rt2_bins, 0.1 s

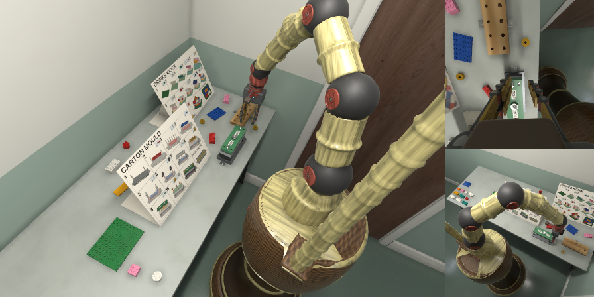R 443 -336 146, 0 1 -100, -99 -15 0, 40. Base. Camera 79 555 993, 31 -58 -75, -81 -57 11

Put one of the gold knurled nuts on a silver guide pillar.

0 127 112 124 128 128 128 178 128 128 128
